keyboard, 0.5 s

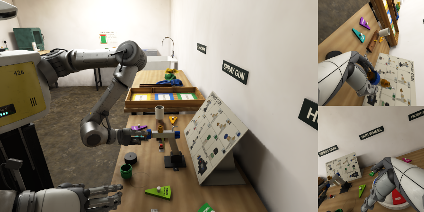R -166 397 360, 34 53 77, 94 -13 -32, 104, tips 9 -10 133, 25 112 135, 6 113 135, -11 113 131. L -56 436 685, 100 0 4, 2 -69 -73, 49, tips 13 -18 134, 26 -83 136, 7 -84 136, -11 -44 68. Base. Camera 596, 0 40 92, 100 1 0

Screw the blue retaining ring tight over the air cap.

L> w1 k51 l2 x1 middle 0 1 0
